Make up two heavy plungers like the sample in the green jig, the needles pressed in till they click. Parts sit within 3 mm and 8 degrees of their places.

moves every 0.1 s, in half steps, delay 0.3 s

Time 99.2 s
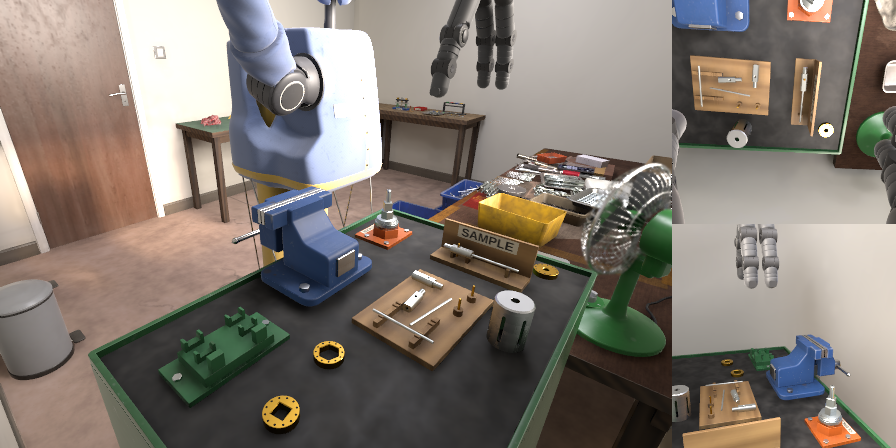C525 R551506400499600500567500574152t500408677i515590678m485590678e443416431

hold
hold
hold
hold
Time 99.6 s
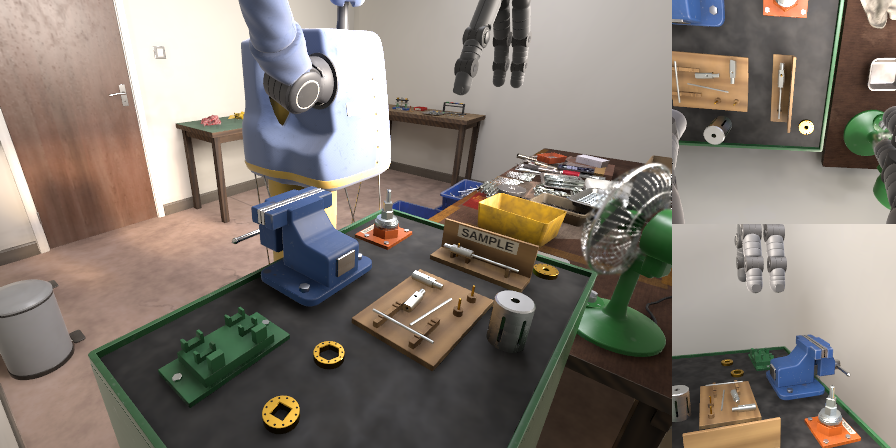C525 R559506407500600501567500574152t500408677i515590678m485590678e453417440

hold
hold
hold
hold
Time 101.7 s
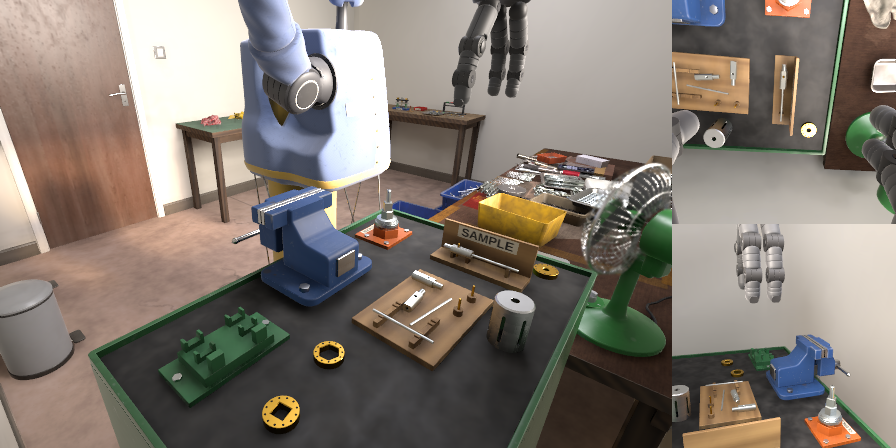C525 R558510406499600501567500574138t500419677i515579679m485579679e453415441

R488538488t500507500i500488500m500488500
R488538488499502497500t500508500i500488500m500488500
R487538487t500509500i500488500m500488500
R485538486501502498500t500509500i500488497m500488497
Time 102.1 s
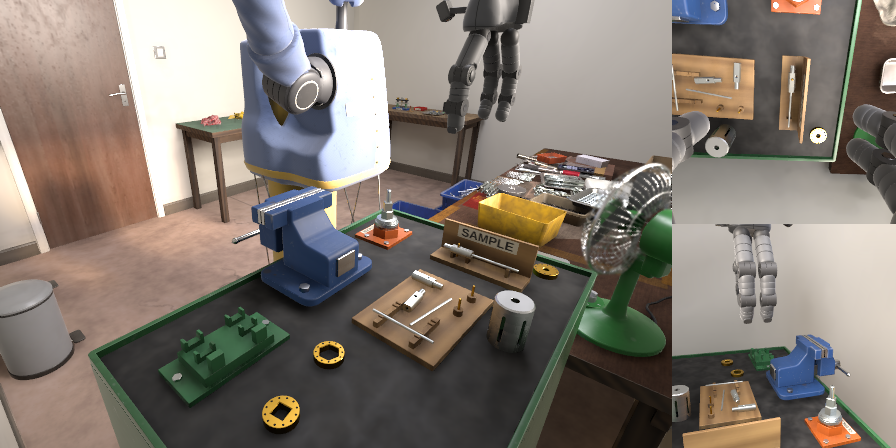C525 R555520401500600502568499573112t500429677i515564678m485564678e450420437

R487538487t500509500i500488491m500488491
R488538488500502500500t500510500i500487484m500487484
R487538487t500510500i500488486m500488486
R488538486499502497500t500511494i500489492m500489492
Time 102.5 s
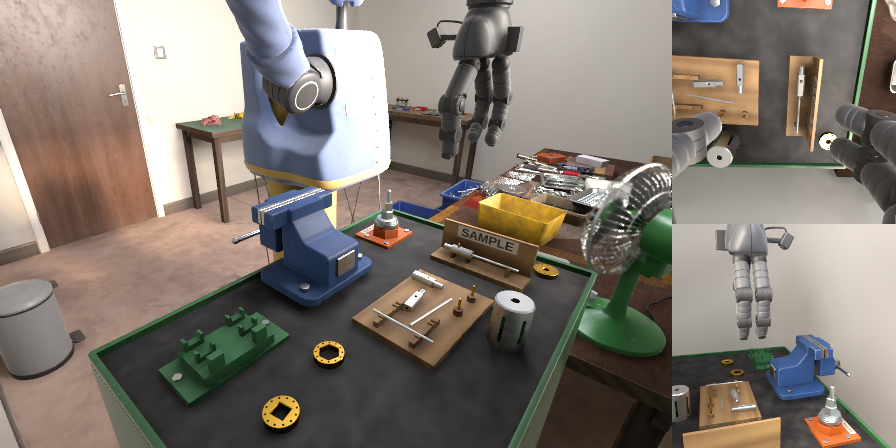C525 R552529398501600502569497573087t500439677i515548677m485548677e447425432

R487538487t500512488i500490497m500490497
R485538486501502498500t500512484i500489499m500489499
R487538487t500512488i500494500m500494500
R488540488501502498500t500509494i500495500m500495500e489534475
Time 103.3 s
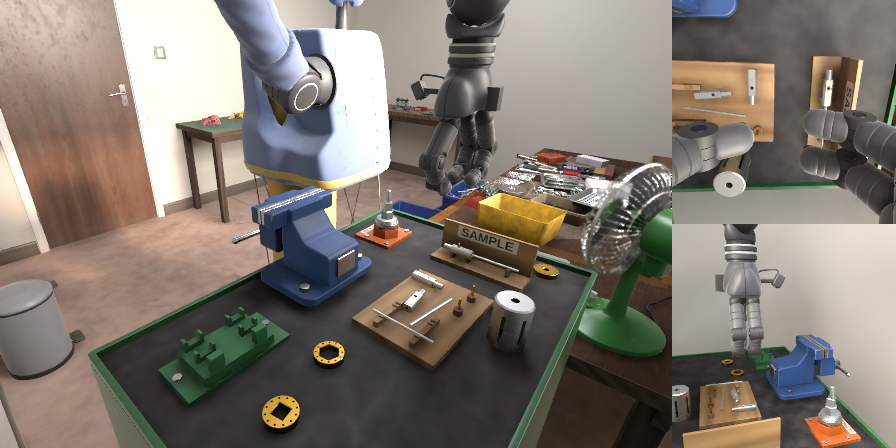C525 R546547391503600504571495571032t500468659i515522660m485522660e442436425

R489540491
R491540492500500500500t500505500
R492540493t500501499i500498499m500498499
R496534495t500502500i500499500m500499500
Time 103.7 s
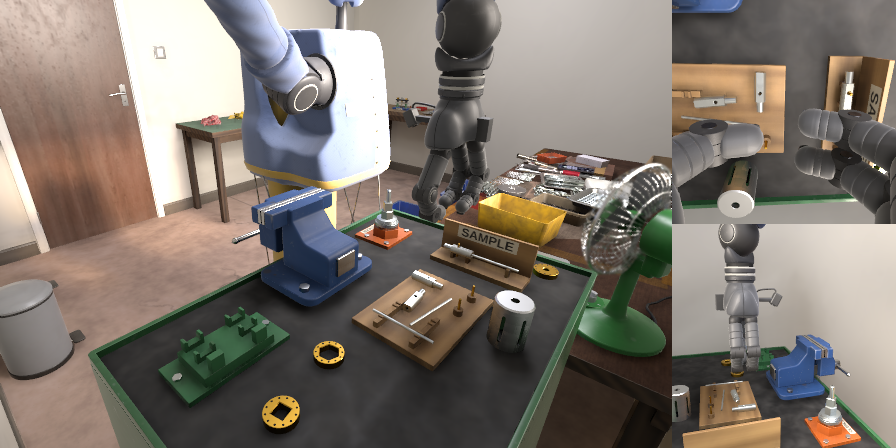C525 R544557388503600503571495570022t500475659i515519660m485519660e440441421

R498526499
R498512503i500501500m500501500
hold
hold
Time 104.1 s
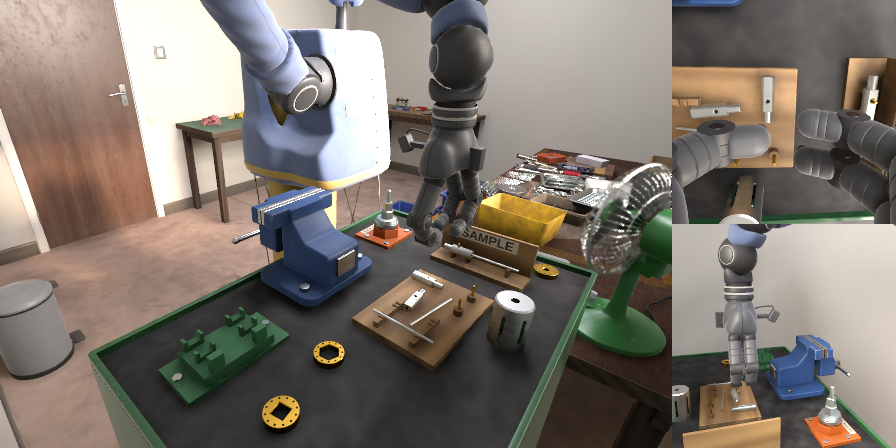C525 R542566386503600504571495570017t500479658i515518660m485518660e440445419

R501496503
hold
hold
R500496504
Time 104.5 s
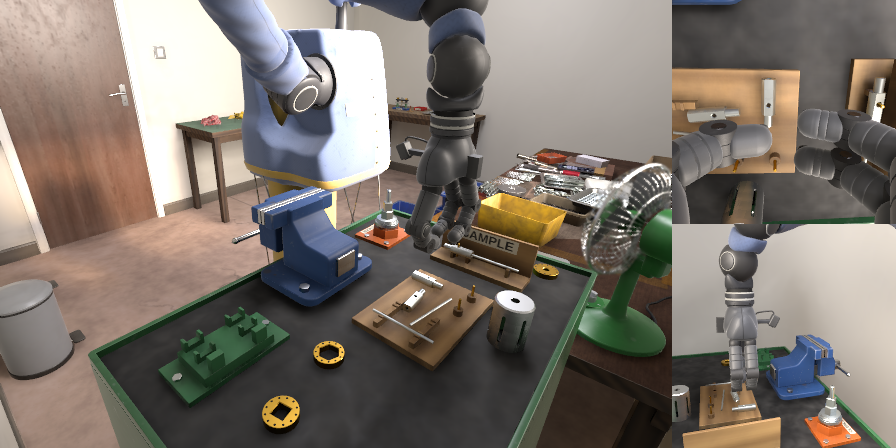C525 R542568386503600504571495570017t500480659i515519660m485519660e440446418

R501494505
hold
hold
hold
R492500502
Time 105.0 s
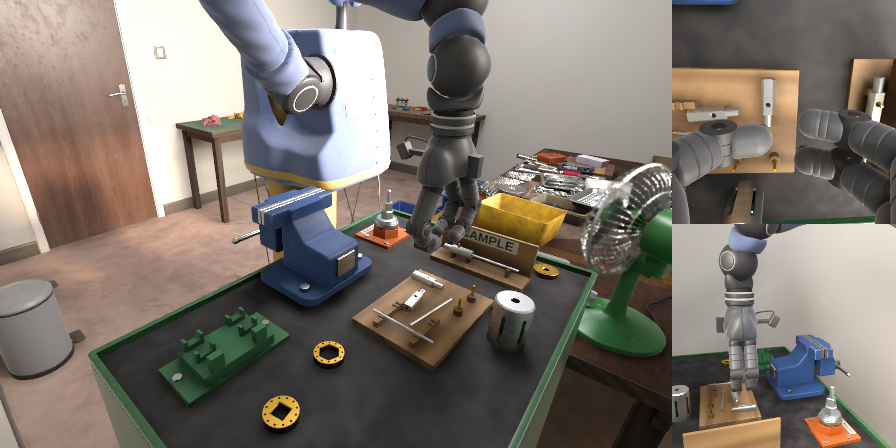C525 R542568386503600504571495570017t500480659i515519660m485519660e440446418

R483504502497500501500
R478518501496498502500
R478532501494498506500
R487546502
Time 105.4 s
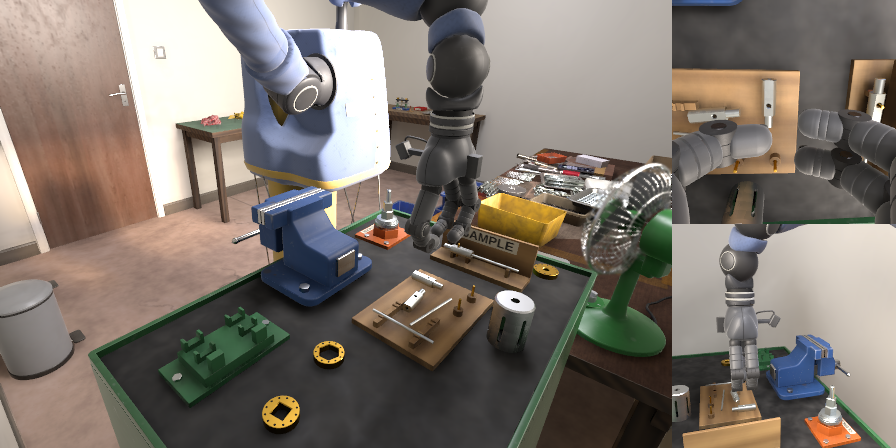C525 R541568386503600503571495570017t500480659i515519660m485519660e440446418

R496554502498498503500
R499548502
R501536503
R500522504
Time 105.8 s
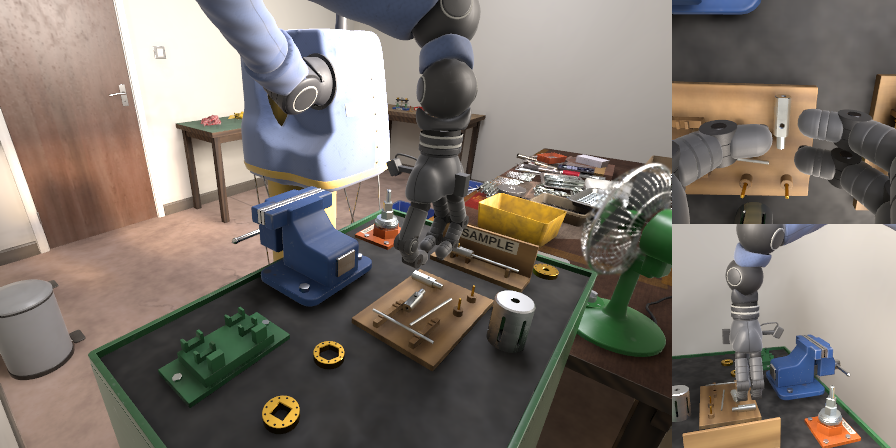C525 R538575386501600501571499571017t500480659i515519660m485519660e440448417

R500514504t500504499i500496500m500496500
Rt500505499i500495500m500495500
Rt500505500i500495500m500495500
R501496503i500495500m500495500
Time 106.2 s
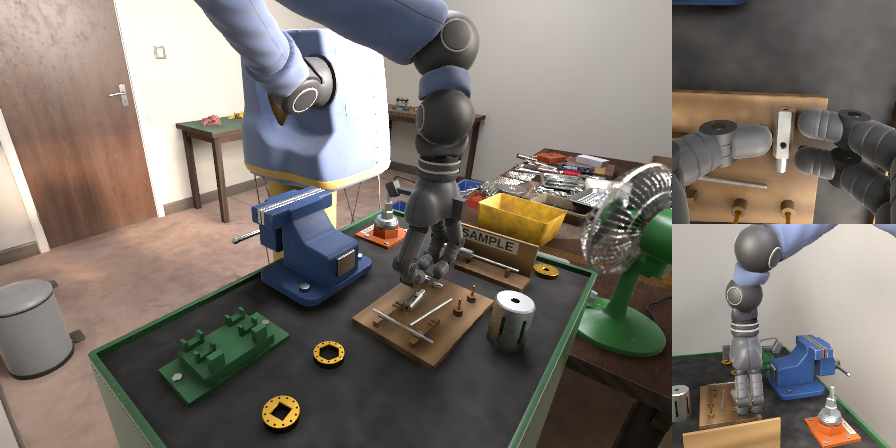C525 R537585385500600500570500571017t500480659i515519660m485519660e442451415

Rt500500499i500499499m500499499
Rt500503497i500497498m500497498
Rt500506496i500495497m500495497
Rt500507495
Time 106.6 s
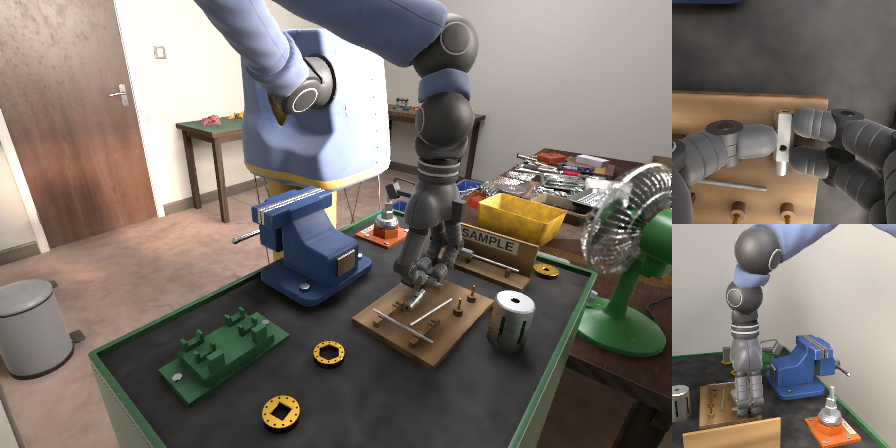C525 R538585385500600500570500571009t500484659i515515661m485515661e443452414

Rt500509495i500493497m500493497
R500490504
R498482503e492506498
R499474502
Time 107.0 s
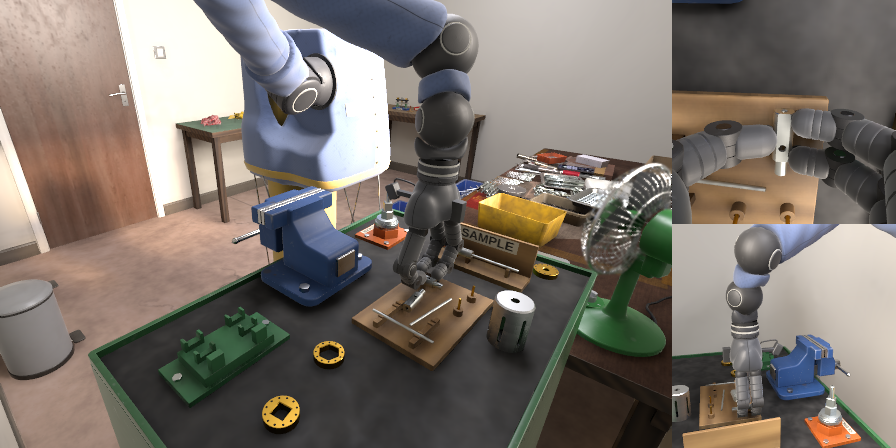C525 R538585385500600500570500571009t500483658i515514660m485514660e443452414

R499472502
R500480504
hold
R501496503
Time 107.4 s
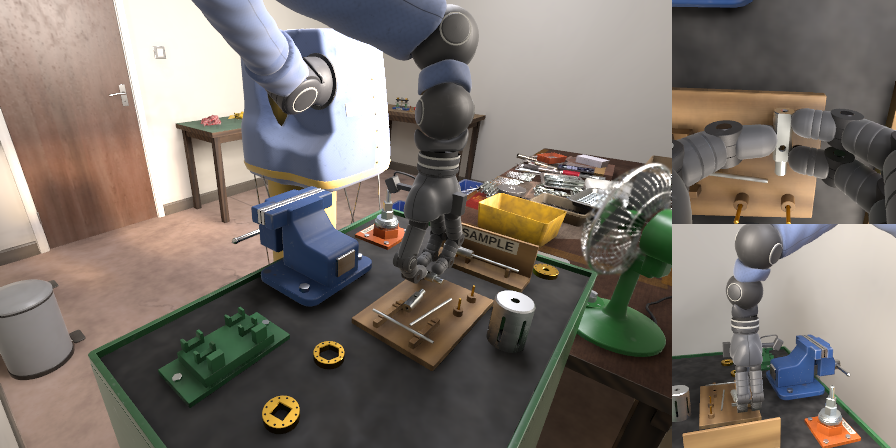C525 R537582385500600500570500571009t500483659i515514660m485514660e441451415

hold
R501494503
R498484503
R496470502
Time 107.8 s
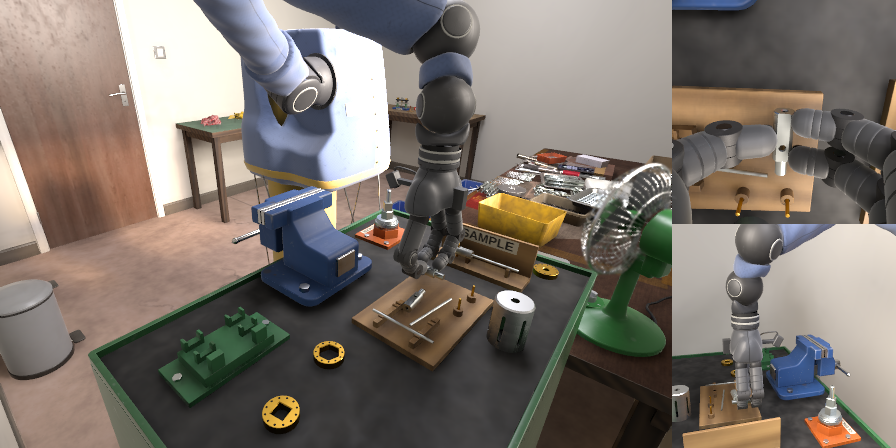C525 R538580385500600500570500571009t500483659i515514660m485514660e441450415

R491446499
R482426494
R460416481
R436422467
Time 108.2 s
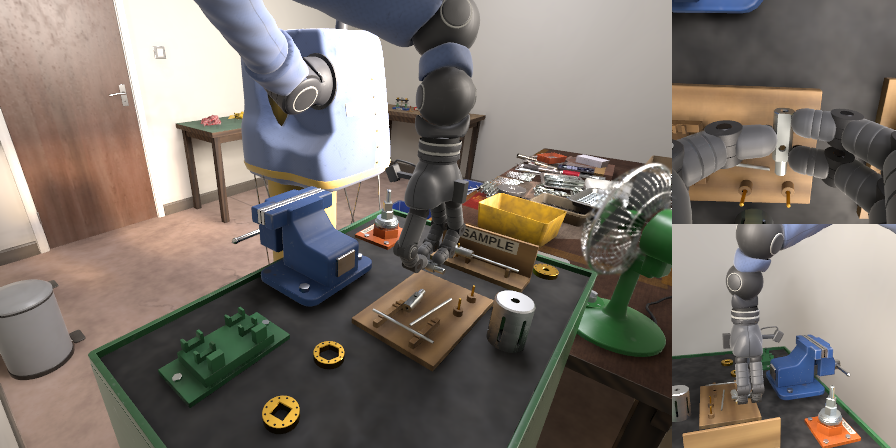C525 R537576385500600500570500571009t500483659i515514660m485514660e440449416

R417444456500498500500
R407470450
R400486446501498503500e450496522
R400494446501498503500e467474532
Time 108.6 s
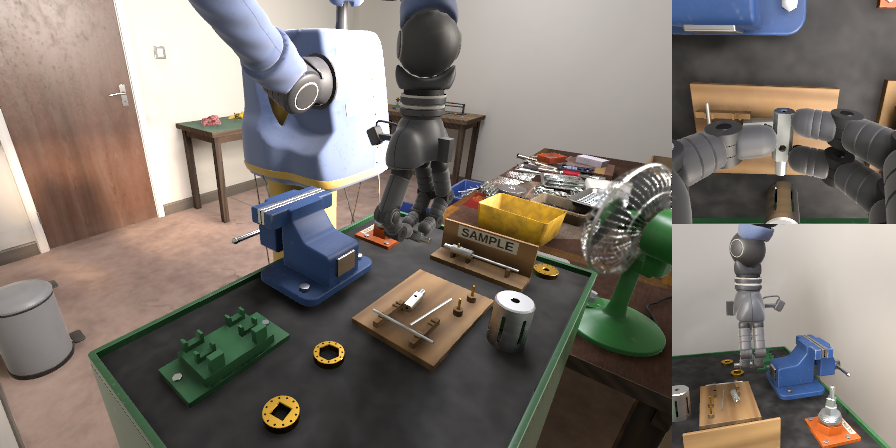C525 R529562381501600500570499571009t500483659i515514660m485514660e431444422

R399494447499498502500e472472532
R397496446499498502500e466494522
R397496446499496502500
R396498444
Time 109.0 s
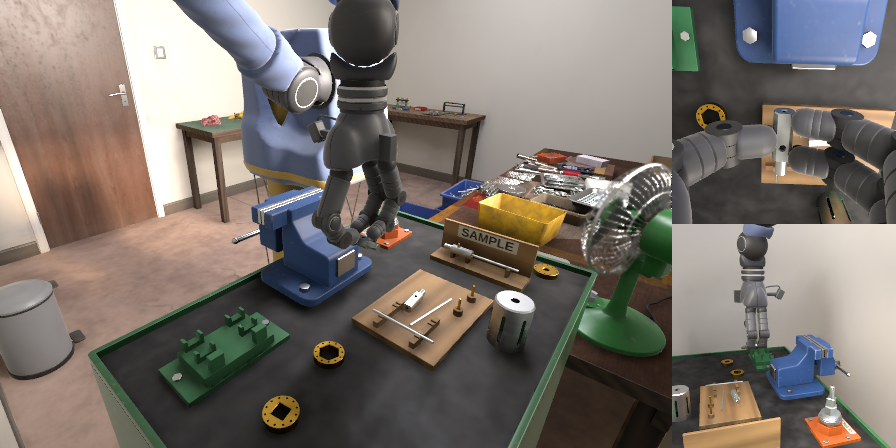C525 R508558369501600502569498573008t500483659i515514660m485514660e418443428

R396498444499498502500
R399500447
R400506448499498502500
R406518451
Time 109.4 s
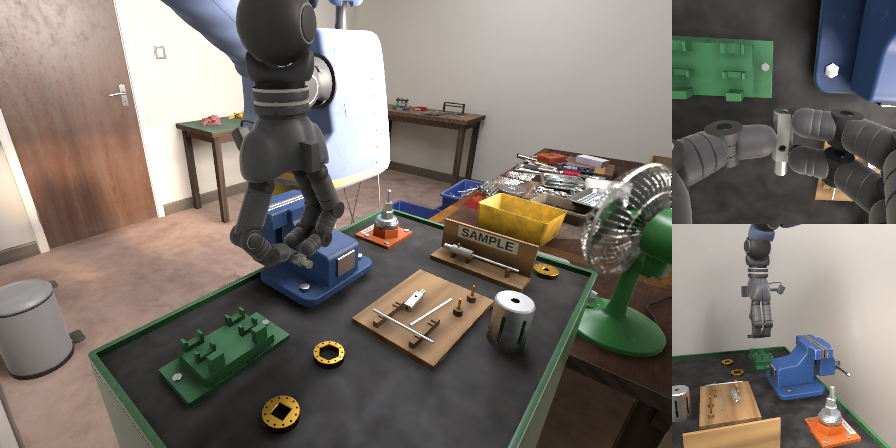C525 R483558355501600502567497574008t500483659i515514660m485514660e409443433

R426536461
R446550473
R471546485
R488530497
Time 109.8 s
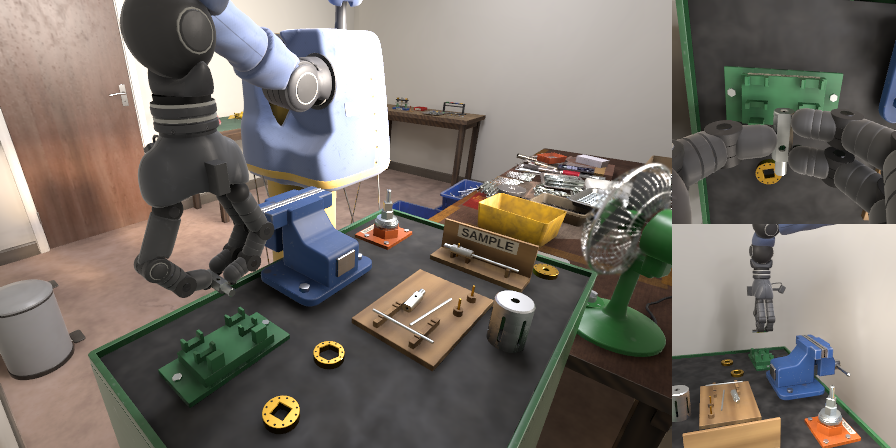C525 R462561344502600503566497575008t500483659i515514660m485514660e403447434

R498512503
R501500505499500502500
hold
hold
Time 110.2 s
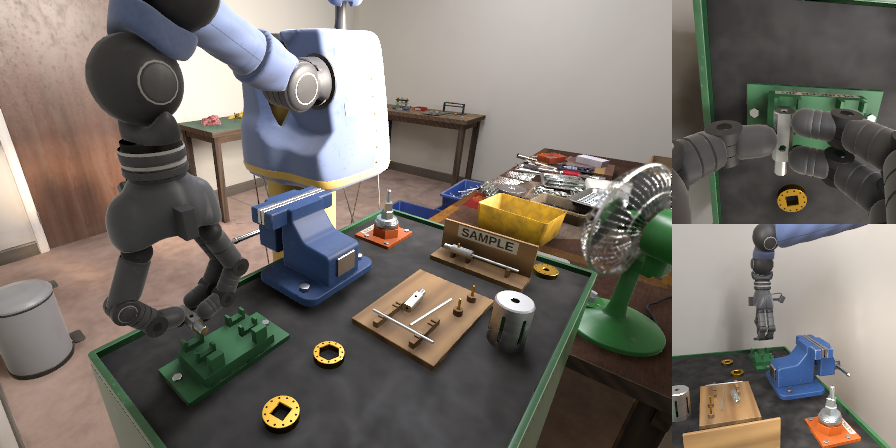C525 R457571341501600503566497575008t500483659i515514660m485514660e401452432

R499498502
R501502503501500498500
R501504503504500493500
R501506503507500492500
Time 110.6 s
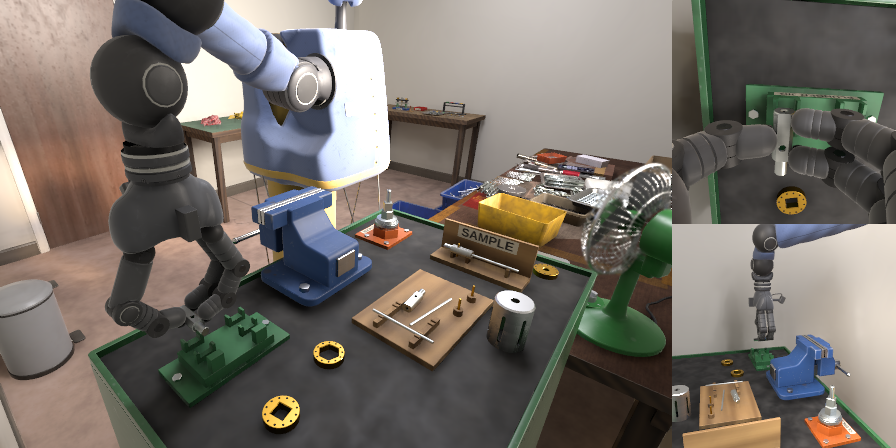C525 R457571341500600502566498575008t500483659i515514660m485514660e401452431

R500510504510500492500
R501512505511500490500
R502516504508500491500
R501518503
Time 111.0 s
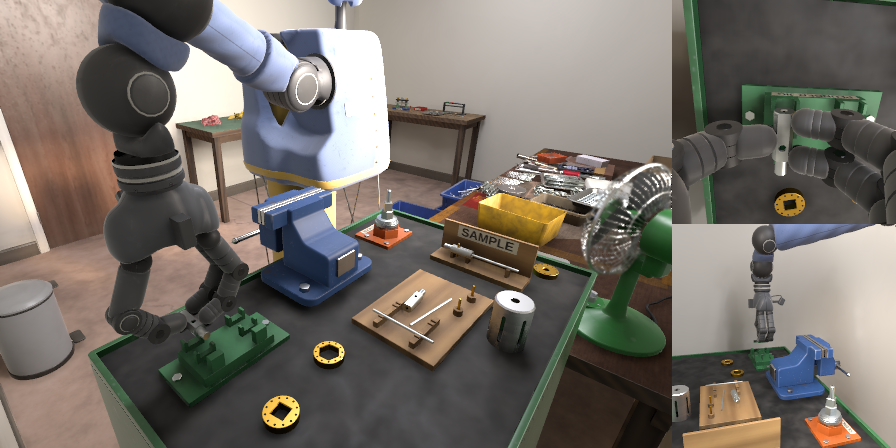C525 R457573341504600506566492575008t500483659i515514660m485514660e401454430

R500516504501500498500
R501512505
R500510504
R501508503t500507496i500495498m500495498
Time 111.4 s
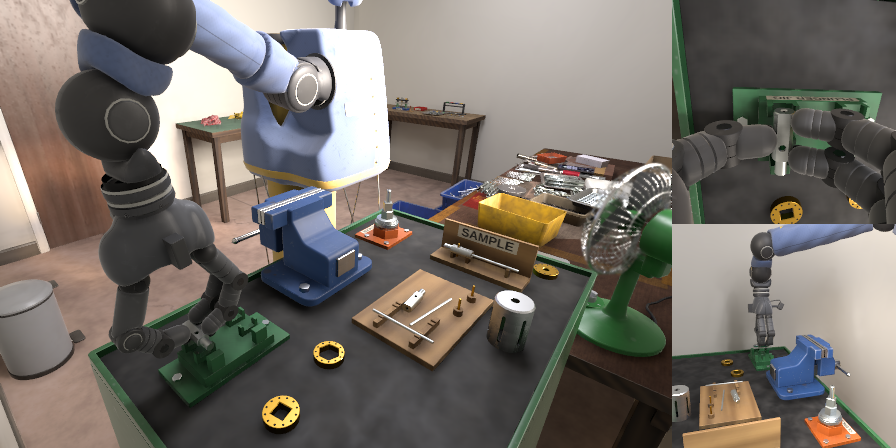C525 R457577341509599511565485574008t500483659i515514660m485514660e400459428

Rt500502499i500498499m500498499
Rt500499500i500501500m500501500
Rt500498500i500502500m500502500
Rt500496500i500504500m500504500
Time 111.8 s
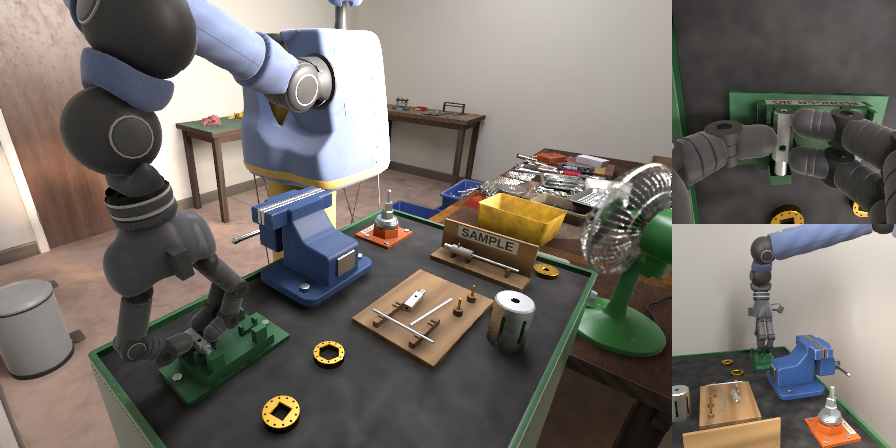C525 R457580341510599511565485574009t500483659i515514660m485514660e400461428

Ri500504500m500504500
hold
hold
hold
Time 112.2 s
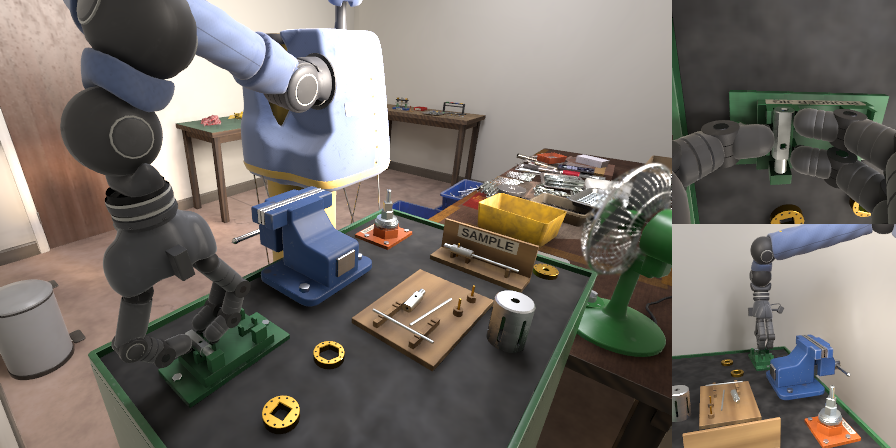C525 R458580341510599511565485574014t500480659i515517660m485517660e400461427

hold
R500486504
R500474504
R508454507
R521438512500502500500
R549434524499518502500
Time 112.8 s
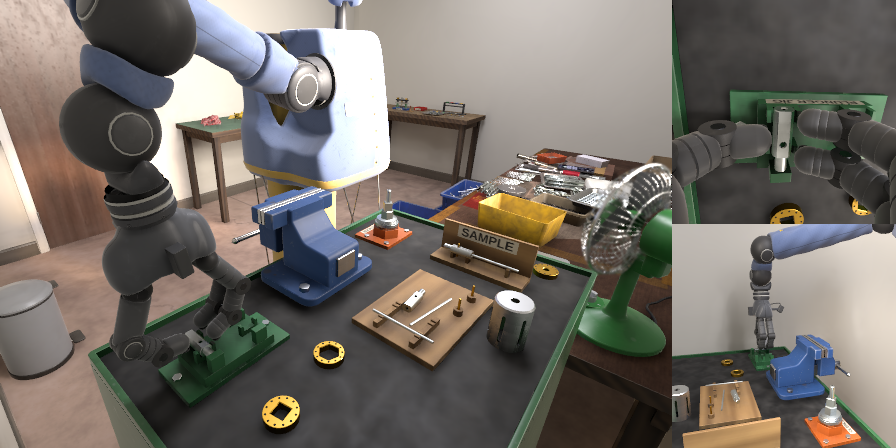C525 R457578341510599511565485574017t500479659i515519660m485519660e400460428

R575442535500536504500e523470504
R586462539500548504500e525472501
R587480537501556503500e516496493
R586492539499564502500e505520484
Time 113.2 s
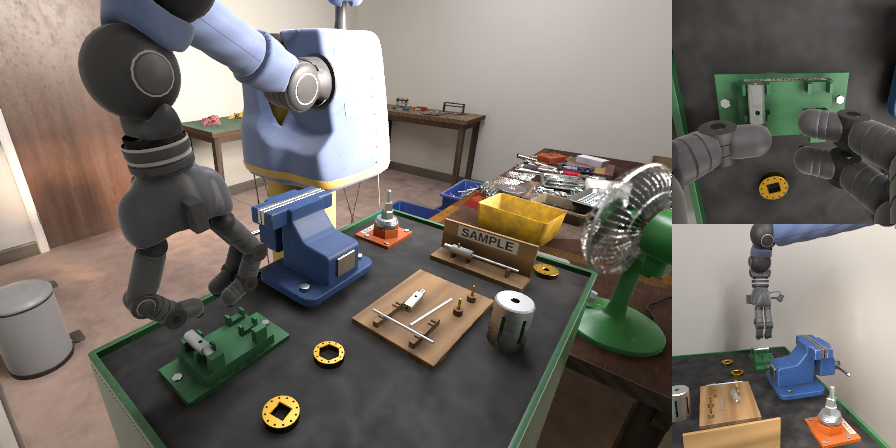C525 R465567344510599509572486568017t500479659i515519660m485519660e401455430

R589498541499568502500
R596496542498570499500
R597496544498572499500
R599496545499572497500
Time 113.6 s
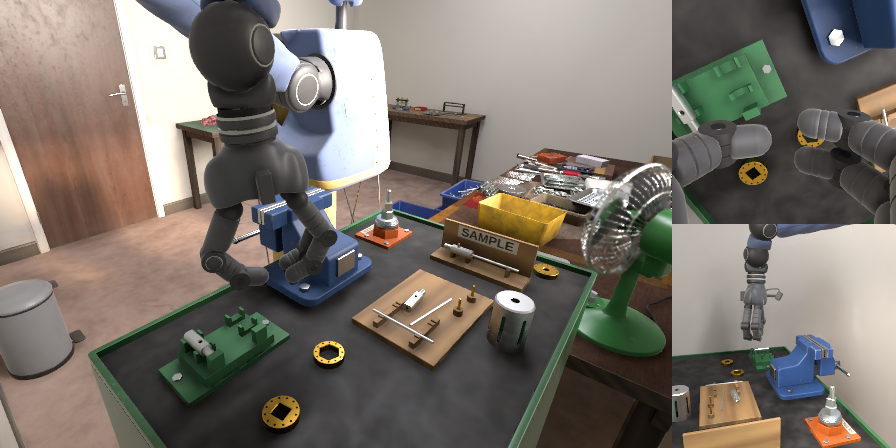C525 R484563352509600504595490530017t500479659i515519660m485519660e404452430

R599498545499570497500
R596502542499568495500
R598510542499564495500
R592522540499552495500
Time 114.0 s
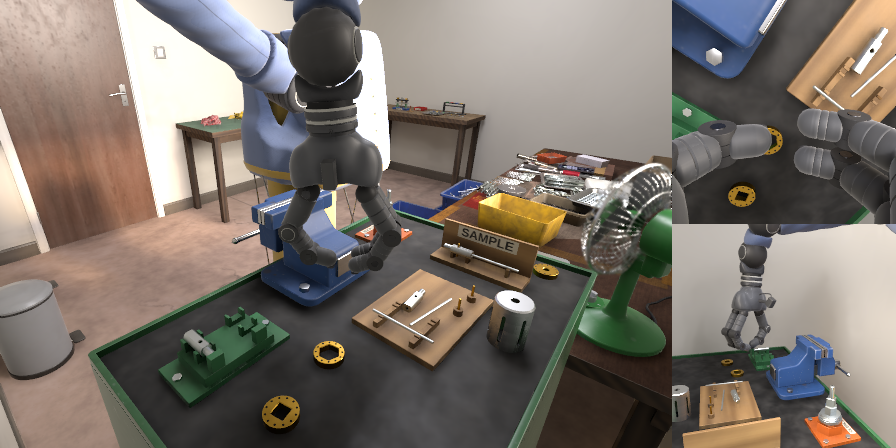C525 R505563360509600498597491478017t500479659i515519660m485519660e409454426

R576538533500528496500
R550544522
R522538510
R506524506
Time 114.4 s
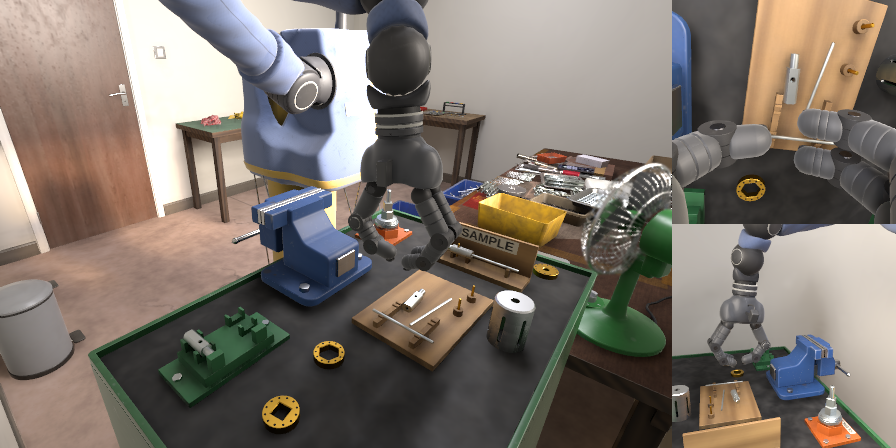C525 R526567368508599492579489440017t500479659i515519660m485519660e421452421

R500508504
hold
hold
hold
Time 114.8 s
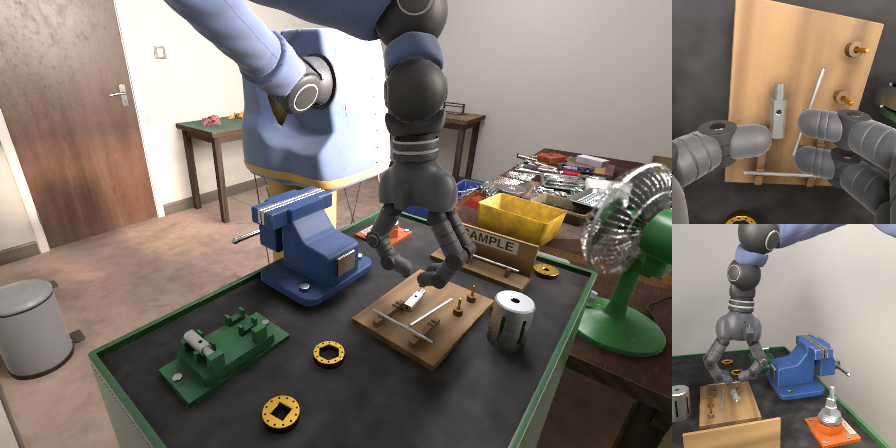C525 R531575370509599493579488439017t500479659i515519660m485519660e427454418

R499504502
R499514502
R499526502
R499534502
R498532503
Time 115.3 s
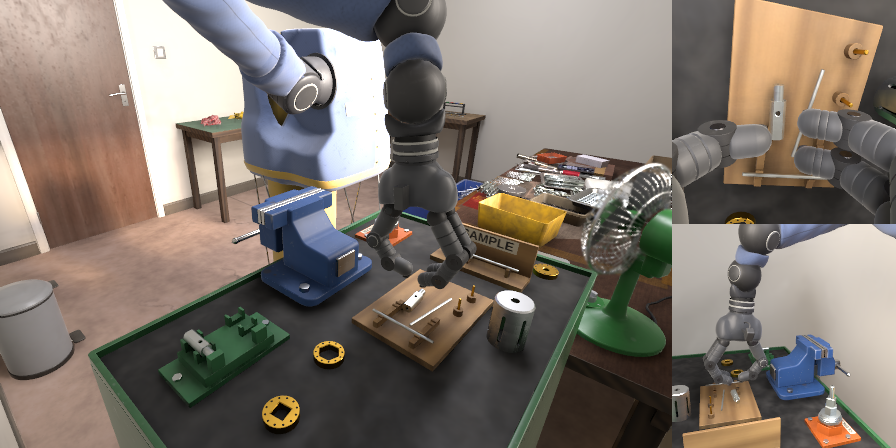C525 R531575370510599493579488439017t500479659i515519660m485519660e427455417

R500526504
R501516503
R501510503t500506500i500496500m500496500
Rt500507500i500495500m500495500
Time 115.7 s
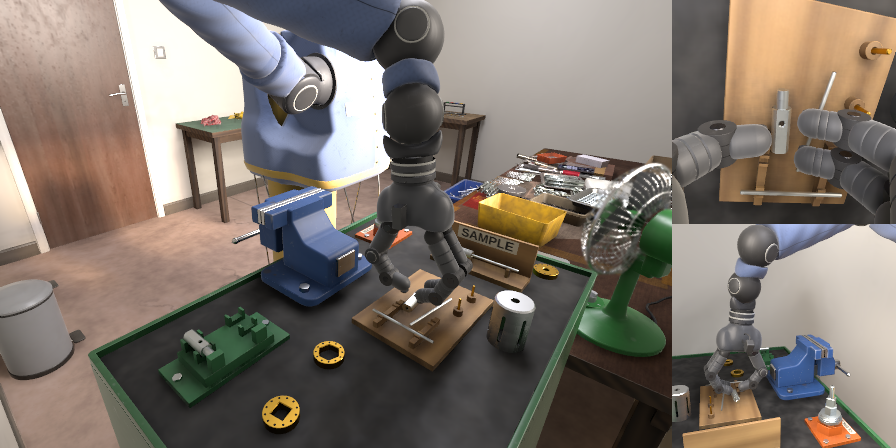C525 R530582370509599493579488439017t500479659i515519660m485519660e428457416

Ri500495500m500495500
Rt500499500i500495500m500498500
Rt500502498i500498499m500498499
Ri500499498m500498498
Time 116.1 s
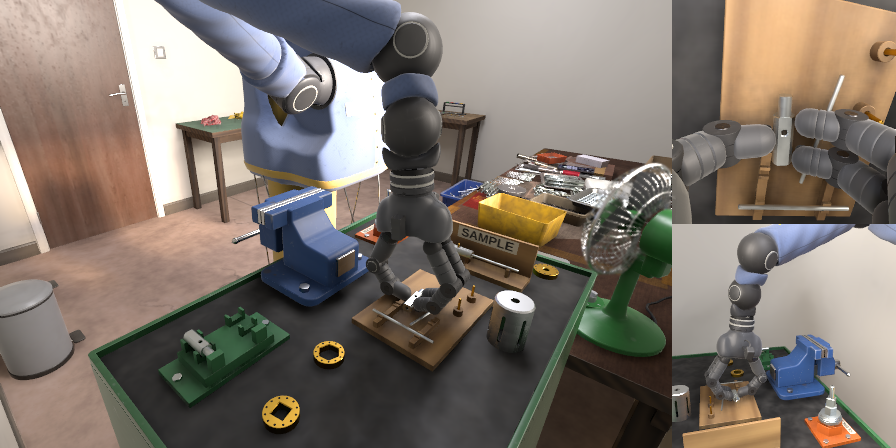C525 R530586370510599493579488439010t500484659i515516660m485516660e428459415

Rt500504497i500498498m500497498
R499490502t500504498
R500482504t500505498i500497499m500497499
R500474504i500496499m500496499
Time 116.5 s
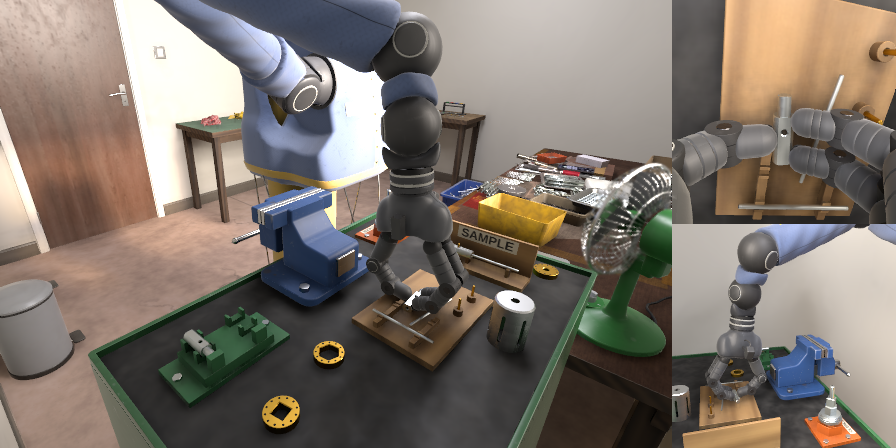C525 R530585370510599493579488439009t500483659i515515660m485515660e428459415

R500472504t500506497i500496498
R501478503
Rt500507496i500494497m500495497
hold
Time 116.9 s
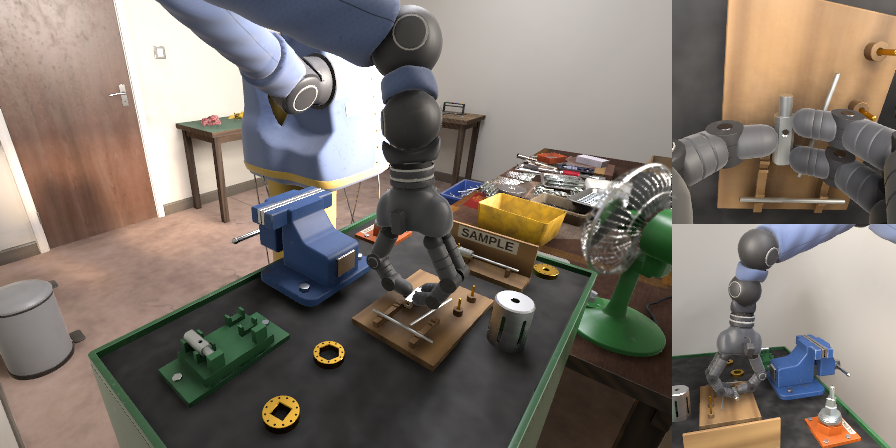C525 R530583370510599493579488439008t500484659i515515660m485515660e427458415

hold
R498484503t500508495i500493497m500493497
R496468502497498501500
R492446502496488502500
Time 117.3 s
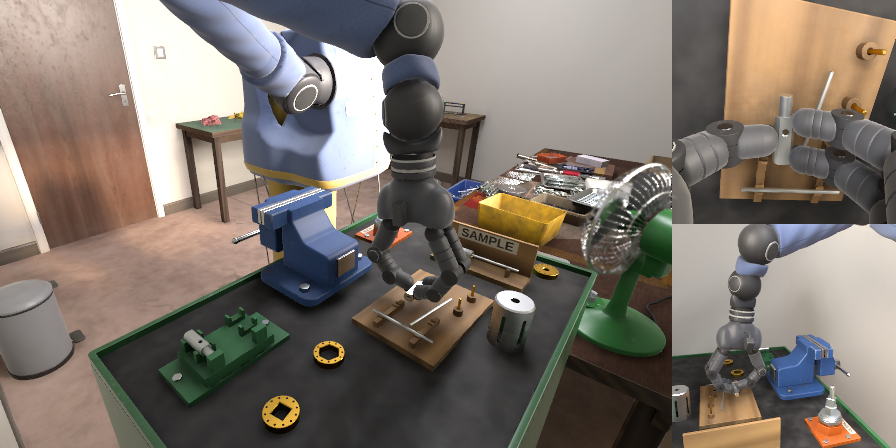C525 R531580370510599493579488439008t500484659i515515660m485515660e427457416

R486432501498474503500t500509494i500493496m500493496
R480436498496452507500
R477450496492432509500
R475462495491422511500
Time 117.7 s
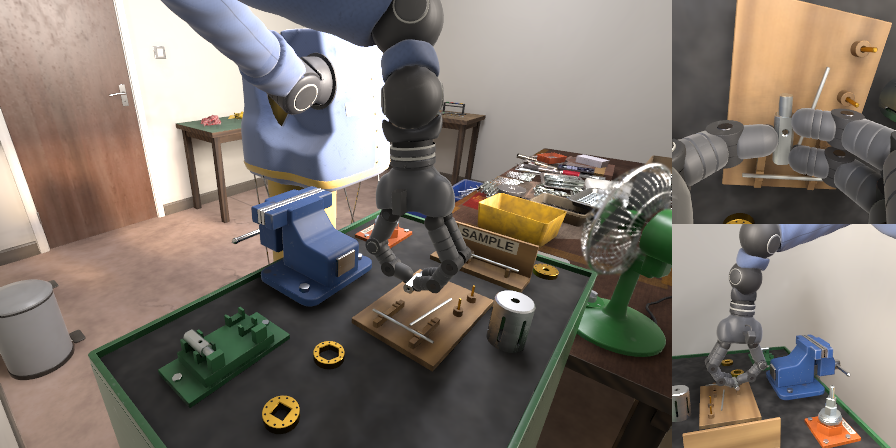C525 R530575370509599492581488443008t500484659i515515661m485515661e426454418

R474470496493422512500
R473476495495422513500
R471478494493422512500
R468482495494422510500
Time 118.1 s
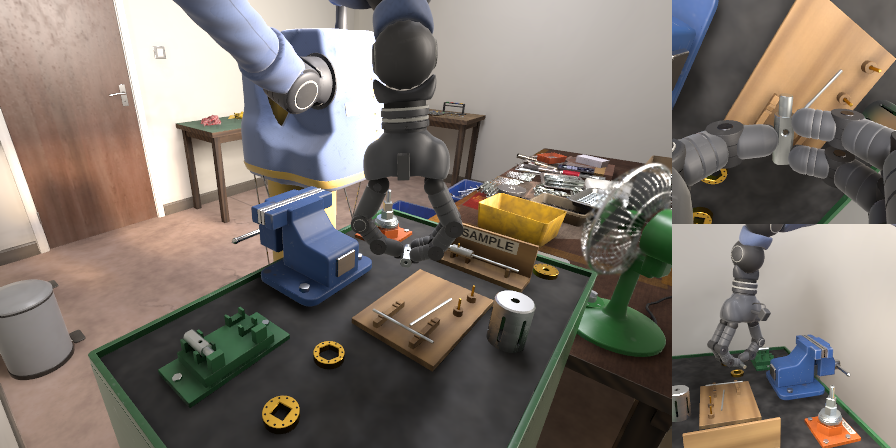C525 R526564369508599492597490478008t500484659i515515661m485515660e424446423

R468484495496422511500
R467488492496422511500
R467490492496422511500
R466492494497422512500
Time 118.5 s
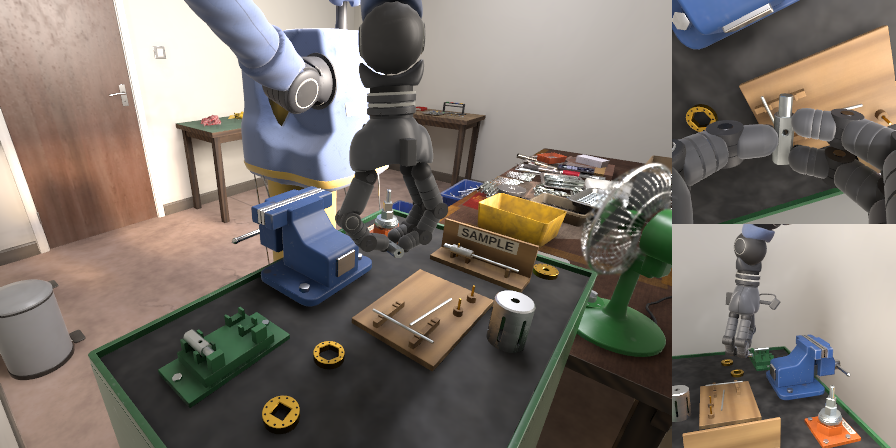C525 R518560367505599491590499543008t500484659i515515661m485515660e423440428

R466494494496422514500
R465496493496422514500
R466496494497422512500
R466496494498422511500
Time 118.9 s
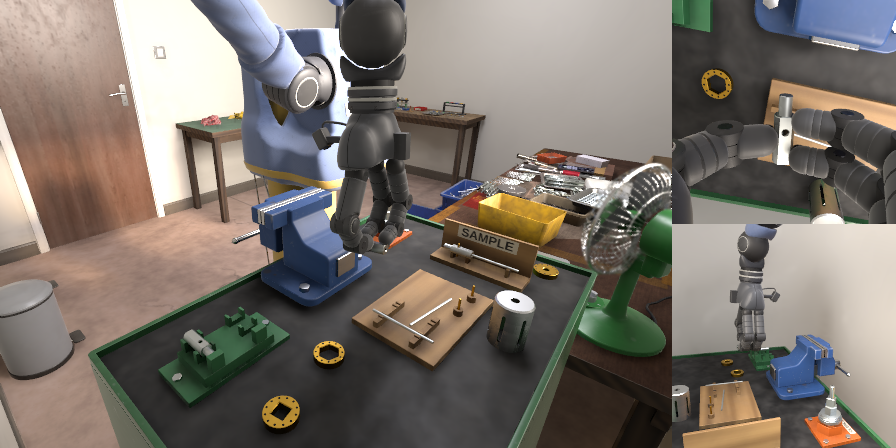C525 R511558365502600491551506586008t500484659i515515661m485515660e423434432

R466496494498422511500
R466496494500422512500
R466496494499420513500
R465496493499420513500
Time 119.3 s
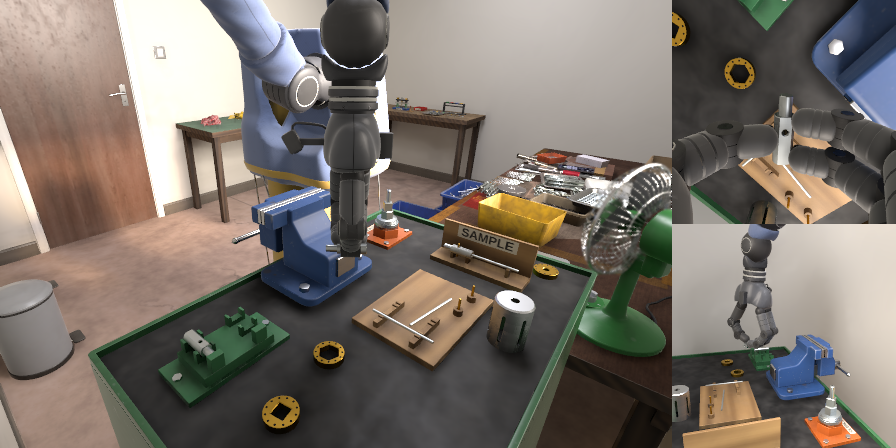C525 R505558363499600490501510600008t500484659i515515661m485515660e425429437

R465496493502422513500e491504499
R466496494502424513500e489510496
R465498493502422513500e504496505
R466496494504420514500e497502501
